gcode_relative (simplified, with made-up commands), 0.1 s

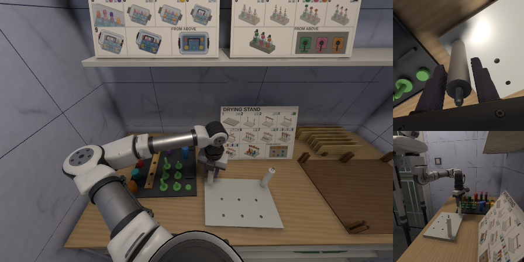R 583 -67 118, 0 0 -100, -35 -94 0, 33. Base. Camera 255 -1 632, 76 -1 -65, -1 -100 0

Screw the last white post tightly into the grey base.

G91 G1 X0.0 Y0.0 Z0.0 A0.0 B-0.2 C12.0 S32.9
